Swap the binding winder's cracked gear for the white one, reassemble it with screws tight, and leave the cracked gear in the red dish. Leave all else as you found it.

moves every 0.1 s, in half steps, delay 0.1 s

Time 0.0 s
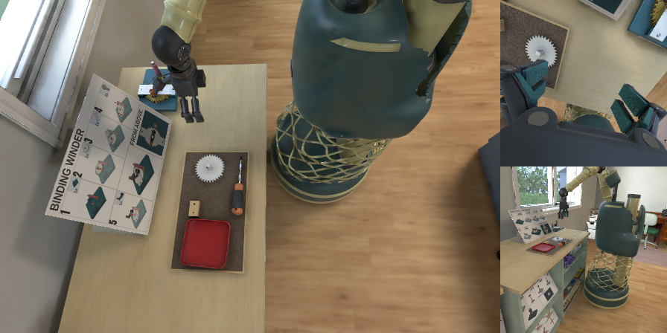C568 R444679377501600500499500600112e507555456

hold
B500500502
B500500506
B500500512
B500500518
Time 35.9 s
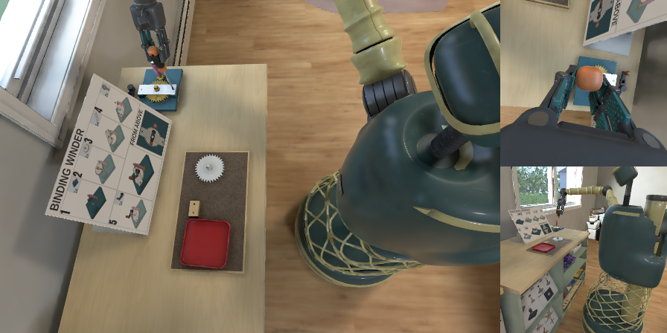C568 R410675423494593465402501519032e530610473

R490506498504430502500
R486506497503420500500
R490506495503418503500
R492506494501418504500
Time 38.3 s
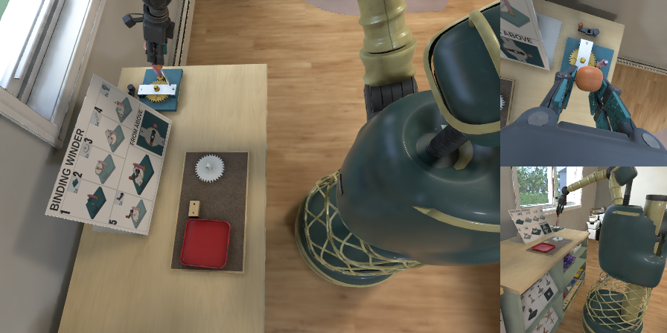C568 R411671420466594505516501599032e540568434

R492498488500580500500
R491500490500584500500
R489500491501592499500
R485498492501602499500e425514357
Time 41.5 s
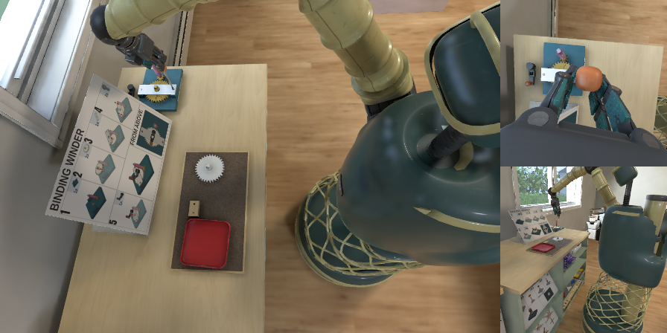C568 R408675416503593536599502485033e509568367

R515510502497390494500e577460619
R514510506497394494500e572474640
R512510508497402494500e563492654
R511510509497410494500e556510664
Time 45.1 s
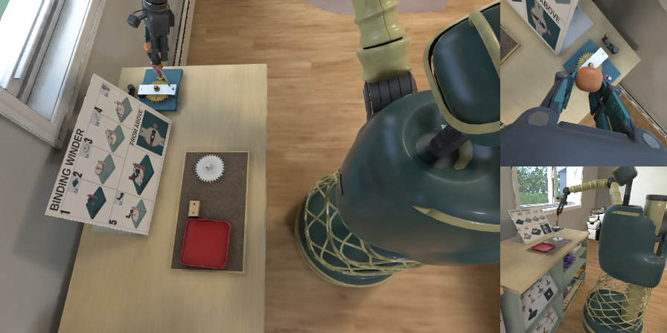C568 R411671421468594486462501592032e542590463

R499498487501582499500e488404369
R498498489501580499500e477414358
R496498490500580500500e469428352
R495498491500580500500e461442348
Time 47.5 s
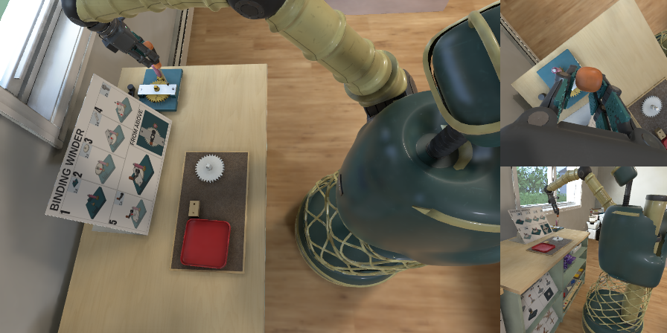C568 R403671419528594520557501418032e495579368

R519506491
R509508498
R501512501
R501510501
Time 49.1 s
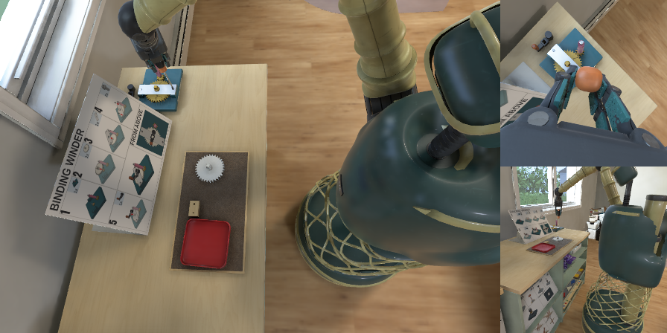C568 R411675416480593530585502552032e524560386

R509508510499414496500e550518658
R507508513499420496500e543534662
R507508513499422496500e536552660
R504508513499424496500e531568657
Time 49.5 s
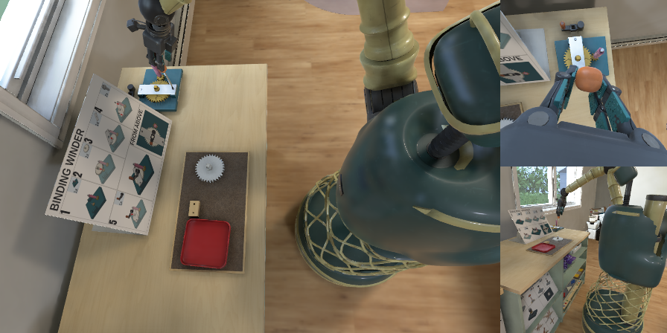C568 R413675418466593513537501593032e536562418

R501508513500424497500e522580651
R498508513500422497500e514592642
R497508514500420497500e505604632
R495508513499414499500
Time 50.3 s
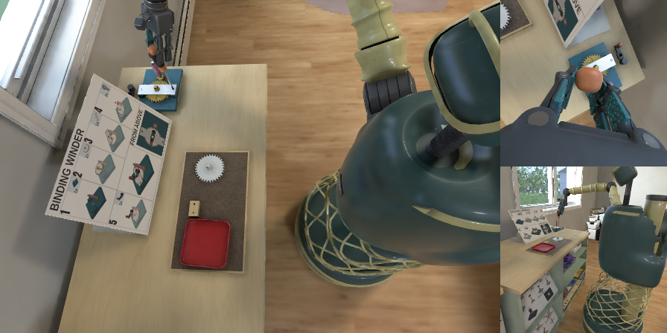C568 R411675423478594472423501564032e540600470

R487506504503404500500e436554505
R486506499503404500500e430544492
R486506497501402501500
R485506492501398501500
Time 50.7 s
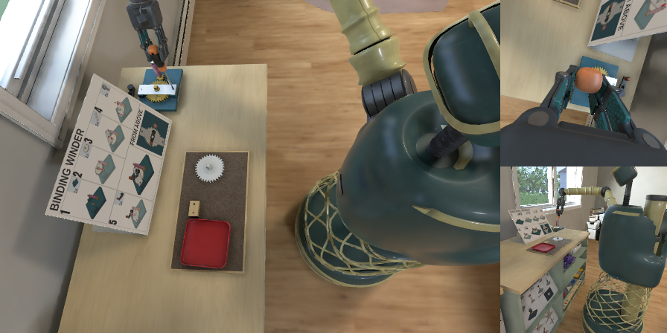C568 R409674424503593465400502497032e526612472

R486506491503396503500
R489500491503408503500
R495488494501448501500
R500476497500492503500
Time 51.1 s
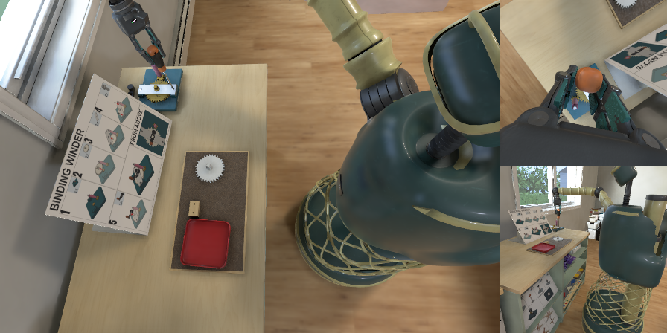C568 R406674422525593475425502433032e510615463

R508476500500532503500e529496520
R511488500499562501500
R510498505499586501500
R510498505500598500500
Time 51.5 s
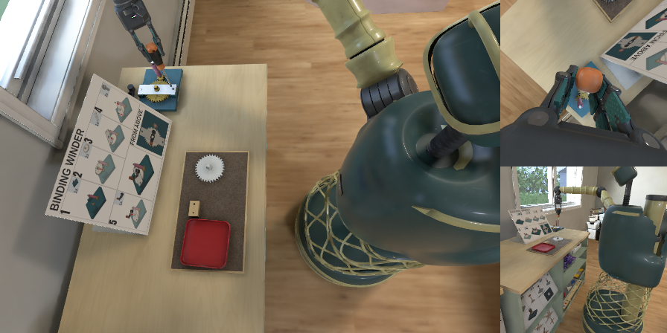C568 R407671423515594469409501460032e515613466

R511496500500600500500
R510496496499598501500e570472523
R510498499499596501500e565466511
R509498498500594500500e557452494
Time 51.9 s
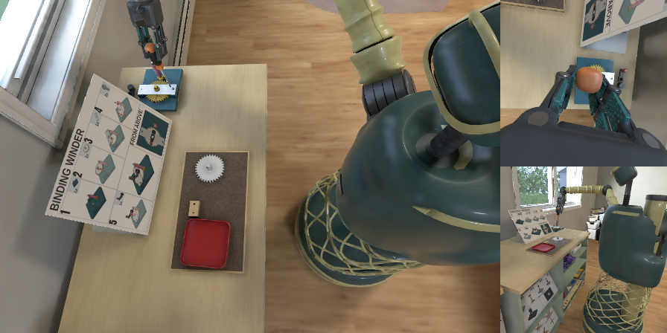C568 R409671423489594467406501534032e530608472

R507496493500592500500
R505496490500592500500
R505496490500592500500
R502496490500588500500
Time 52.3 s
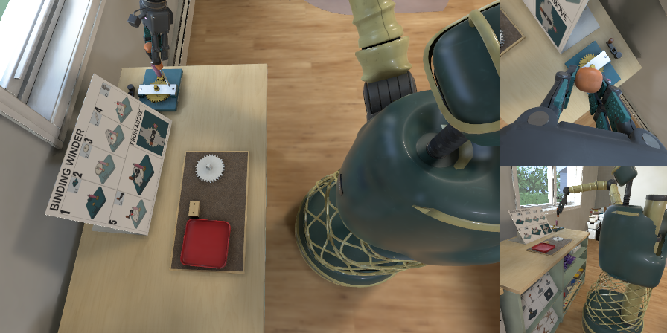C568 R410671422470594482451501587032e541594466

R502496490501584499500e499402387
R499498490501582499500e485410372
R496498490500582500500e476418359
R496498490500580500500
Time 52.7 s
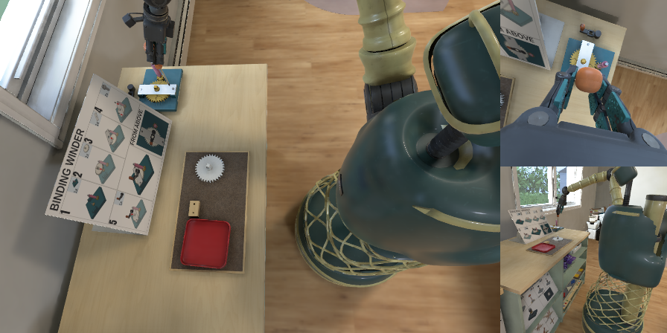C568 R410671420465594503513501599032e541573442

R496498490500580500500
R493498490500582500500
R491498490501586499500e444480353
R488500492501596499500e434498357
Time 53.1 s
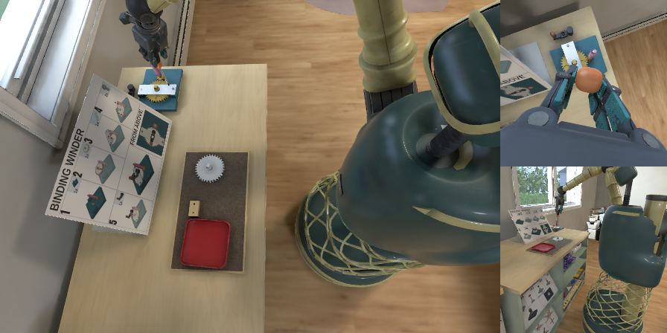C568 R409671418474594523569502573032e533561409

R485500495500604500500e422514360
R486500497500608500500e419532376
R485500498500610500500e415546402
R486500502500612500500e415554429
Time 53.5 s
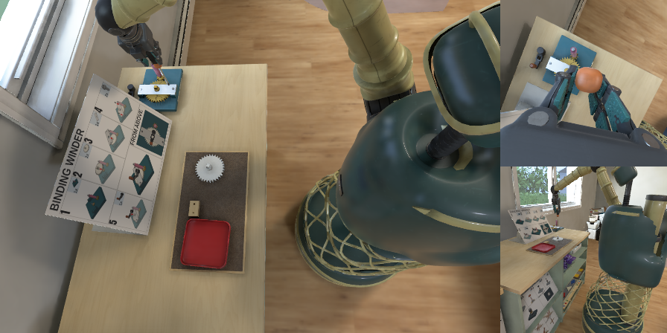C568 R406671417499594534600501501032e517563380

R486500505500608500500e418558456
R488500505501592499500e433552478
R491500505501574499500
R496500504500550500500
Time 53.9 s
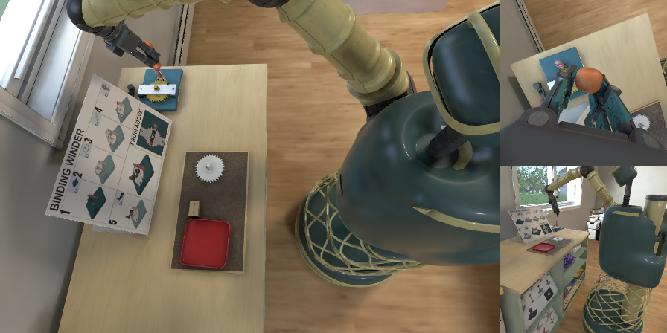C568 R403671418523594526573501432032e500575369

R498500504500530500500
R500498503500514500500
R500498503500504500500
R501498501
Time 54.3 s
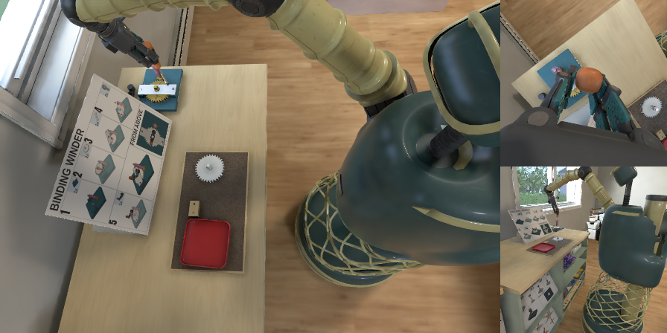C568 R402671419528594521558501418032e495579369

hold
R501500499
R513504493
R522506488499500501500
R519506491
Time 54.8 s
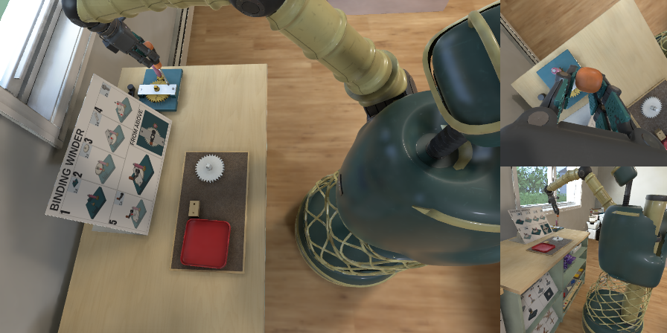C568 R404672418528594521558501418032e496579369

R510508499
R503510503
R501508501
R501508499
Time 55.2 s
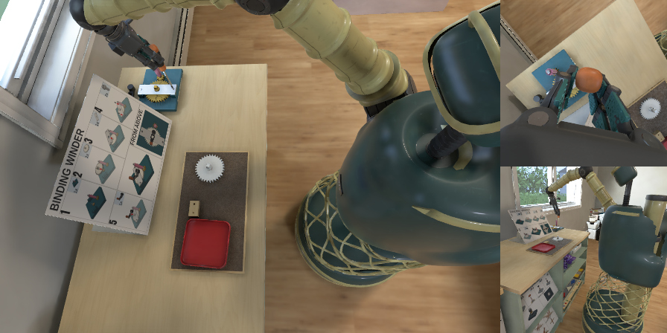C568 R406673418528594520558501418032e497577368

R501512499500498500500
R502510496500478500500
R503508492500450500500
R507510490500422500500e546462515
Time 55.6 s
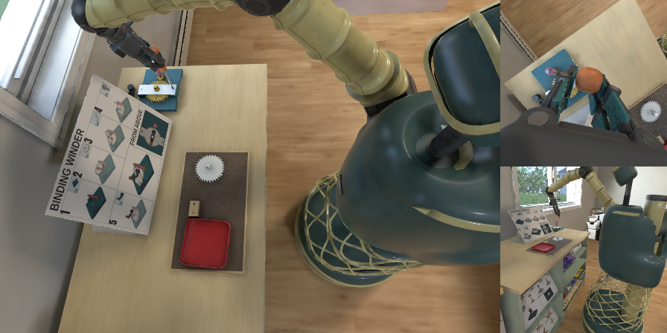C568 R406674417526594523563501423032e498577367

R512510495499402499500
R514510498496392498500
R516510496496390496500e578450578
R516510499497390494500e577458604
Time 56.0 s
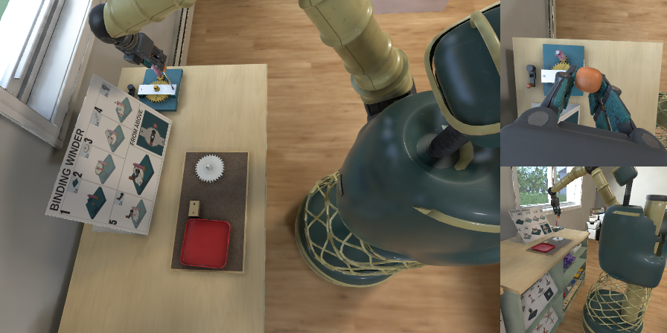C568 R408675416504593535598503481032e511567371

R514510503497390494500e574470628
R514510506496396496500e569486646
R511510509499404496500e560504657
R508510509499410496500e552522662
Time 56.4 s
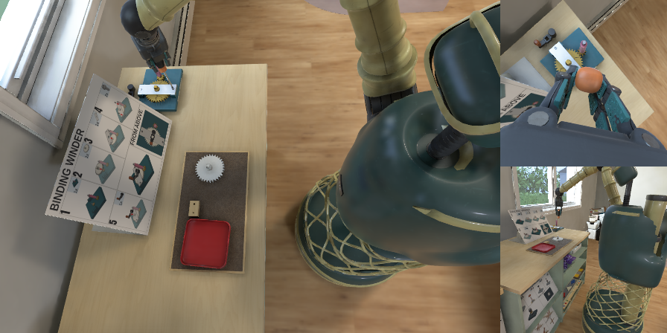C568 R411675416478593528581501558032e528559395

R507508510499416496500e543538664
R507508513499420496500
R504508516499420496500
R502508514499420496500
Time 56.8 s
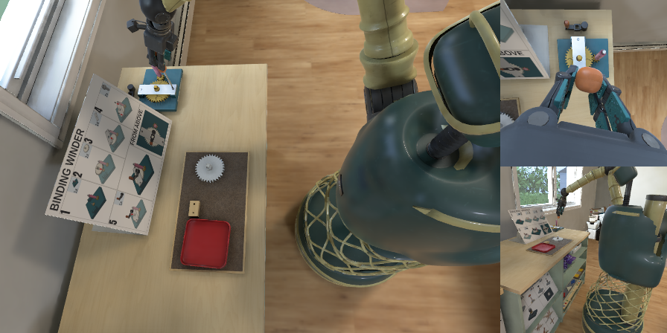C568 R413675418466593510529500596031e539566428

R499508514500420497500
R497508511500416497500e502610632
R494508511500410497500e488618617
R491508511499408499500e478610591
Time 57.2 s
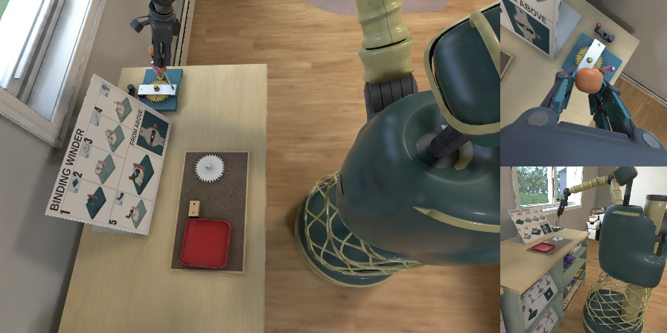C568 R413674421467594489469500595031e543585458

R490508509499408499500e466596564
R490508507500408500500
R487506504501406501500
R487506501501404501500
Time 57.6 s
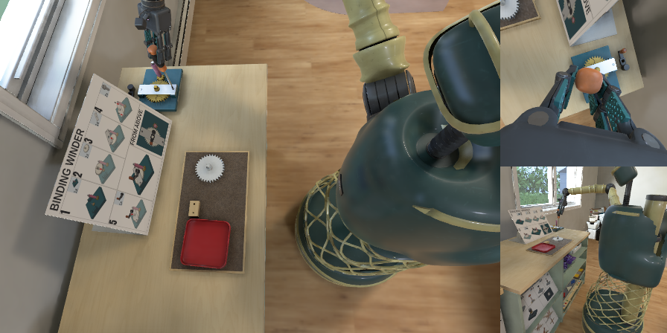C568 R411674423483594470415501553031e536606473

R487506498503402500500
R486506494503400500500e425530474
R486506491501398501500
R486506491501396501500
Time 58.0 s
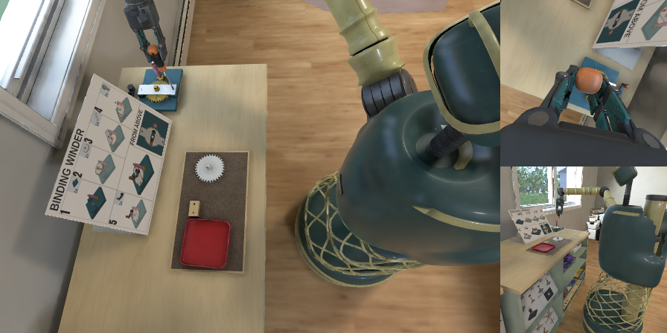C568 R408674423508594466402502481031e521613470

R492498491501420504500
R496482493501462504500
R504474499498506504500
R508482500499542501500
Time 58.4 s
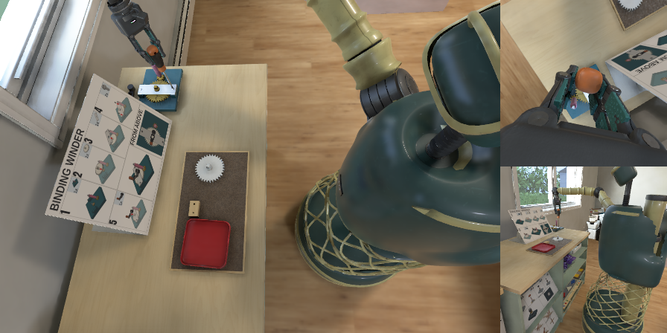C568 R406673422525594476427502432031e510615463

R510494502500568500500
R510496505500590500500e564492539
R510496502499600501500
R510498502499600501500
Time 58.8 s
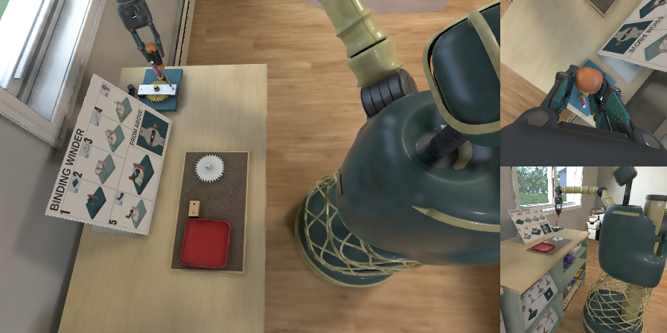C568 R408671422510594468403501474031e520612468

R510498499499598501500
R510496496500596500500
R509496495500592500500e550448486
R505496493500592500500e542436469
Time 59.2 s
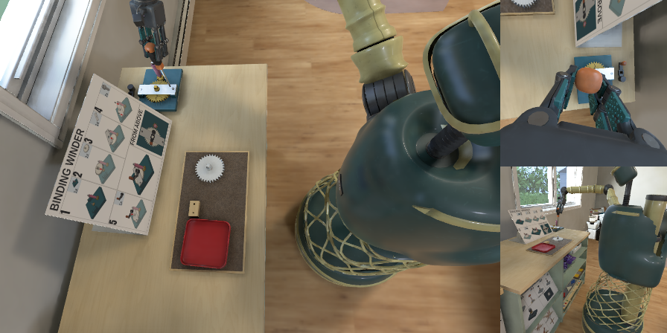C568 R410671423484594469412501547031e534605472

R505498493500592500500
R503496492500590500500
R500496489500588500500
R500498489501584499500e493402384
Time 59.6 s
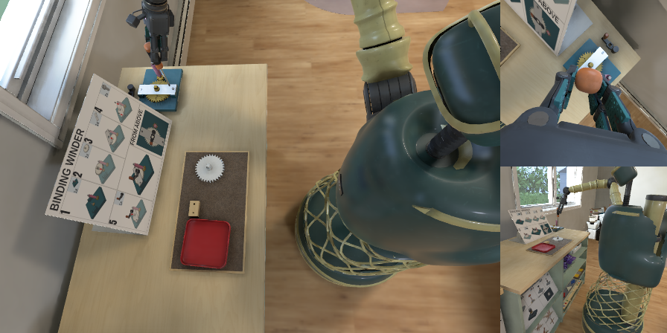C568 R410671421468594486463501593031e542588461

R499498490501582499500e482412372
R498498491500582500500
R496498490500582500500
R492498488500584500500
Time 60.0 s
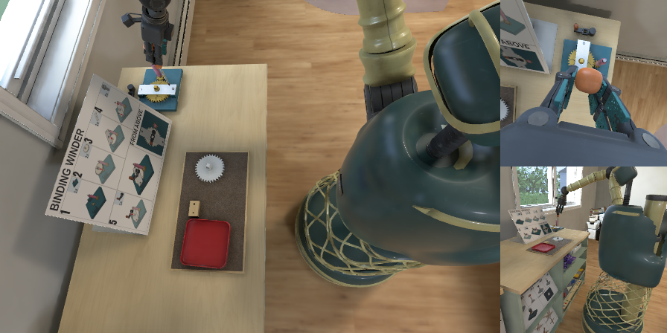C568 R410671420467594508526501597031e539568433

R491498490500588500500e447468348
R490498493501592499500e439486355
R489498494500602500500e429504356
R486500494500608500500e420520367
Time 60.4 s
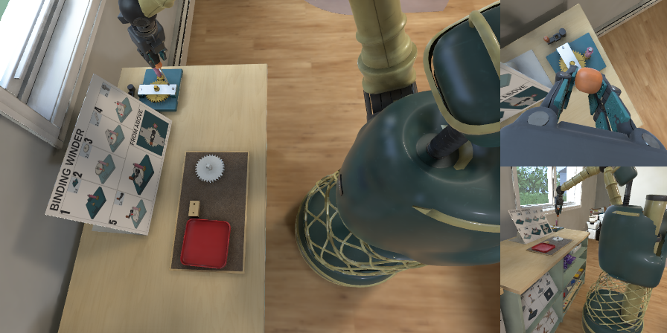C568 R408671418479594527580501559031e528560400

R483500496500610500500e415536388
R484500501500610500500e416548415
R486500505500610500500e417556440
R488500505501602499500e425554463
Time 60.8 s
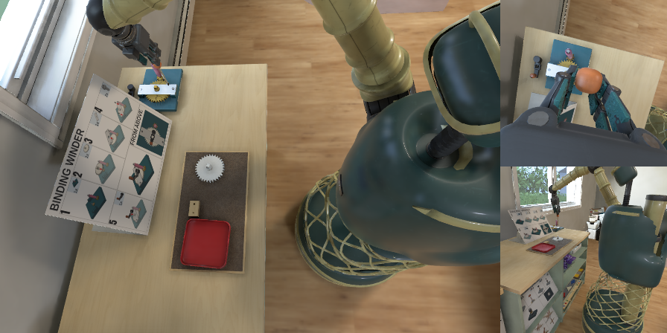C568 R405671417506594533598501480031e510567375

R490500504500584500500
R494500505500562500500
R497500506500540500500
R499500501500522500500
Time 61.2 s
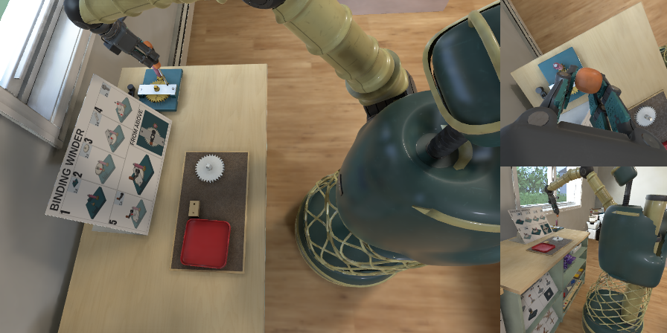C568 R403671418525594523566501424031e497577370

hold
R501498501500502500500
hold
hold
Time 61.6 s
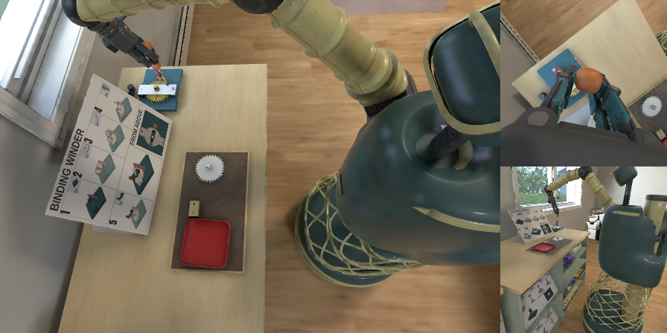C568 R403671419527594520557501418031e496578370

hold
R513502493
R525508488
R520508492
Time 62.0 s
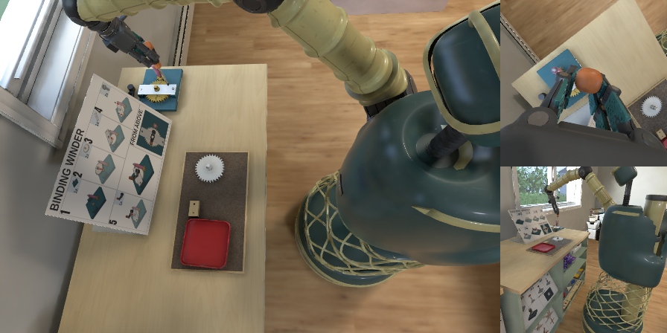C568 R404671419527594520557501418031e496578370

R509508498
R503510503
R503508503
R503508500
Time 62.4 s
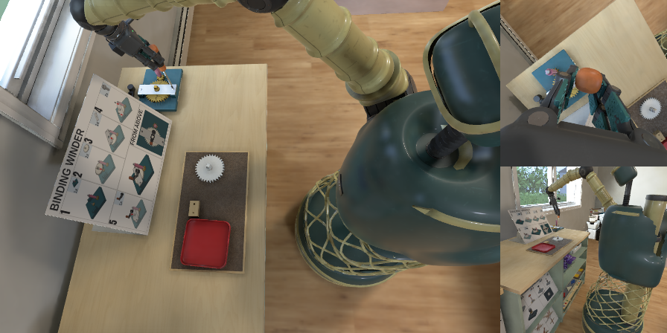C568 R406674418527594520557501418031e498577368

R500510497500496500500
R502508496500474500500e511490506
R505508493499448499500e528478510
R507508493497420500500e547462519
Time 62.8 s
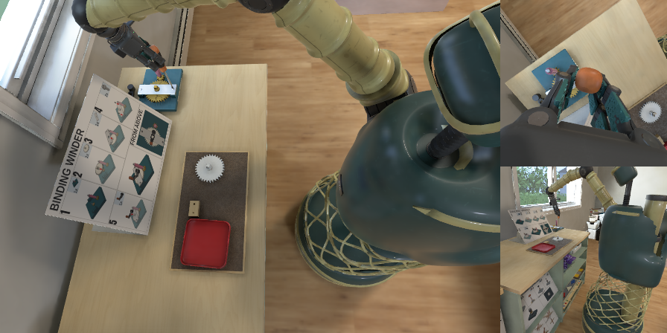C568 R407674417525594523564502423031e499576368

R510510493497400497500e562452535
R513510493497392497500e571450557
R516510496497390497500e576454579
R514510501496390496500e576462606
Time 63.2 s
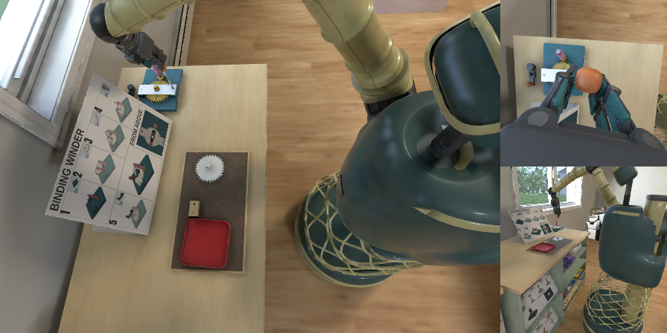C568 R409675416504593535599503483032e512566374

R514510503497390494500e573476632
R511510506499396496500e565492647
R511510509499404496500e557508657
R507510510497412494500
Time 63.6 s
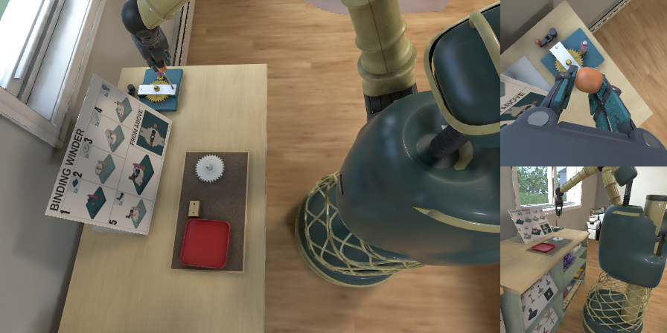C568 R411675417477593528580501560031e528560398

R505508512497418494500
R505508512499420496500
R504508513499420496500e529576661
R501508513499420496500e521592655
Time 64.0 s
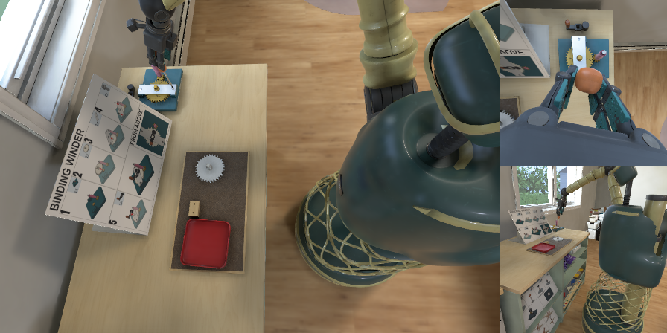C568 R412674418466594509528501596031e539566430

R498508513500420497500e511600639
R497508511499416499500
R494508511499410499500
R491508511499408499500
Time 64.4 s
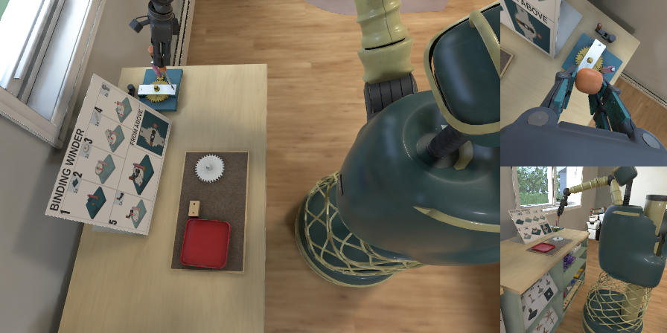C568 R413674421468594489467500594031e542587460

R490508507500408500500
R490508504500408500500e455576536
R489506502501406501500e444562516
R489506502501404501500e436546499
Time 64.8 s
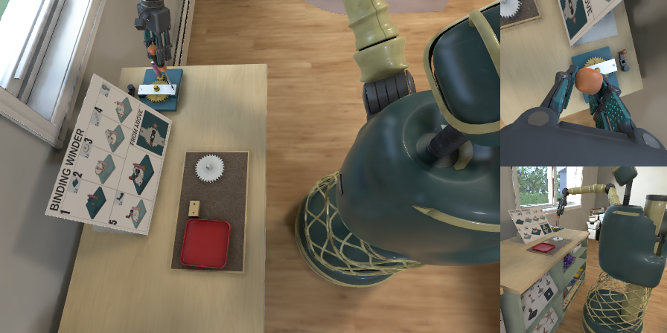C568 R411674423484594470414501551031e535606473

R487506498501402501500e431534485
R487506495501400501500e426526473
R488506492501398501500e426520465
R488506490501396501500e429516459
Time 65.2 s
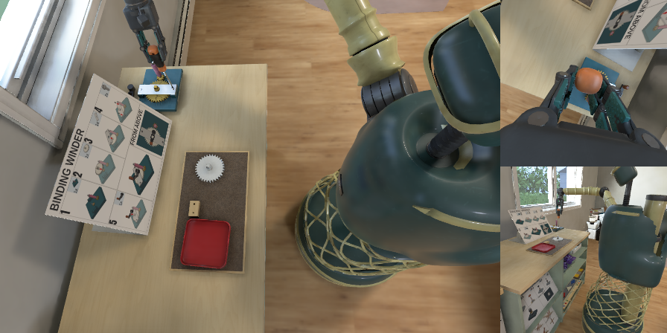C568 R408674423509594466402502479031e520614470

R492496491501424501500
R496482496500466503500
R504476502498510504500
R510482502500544503500
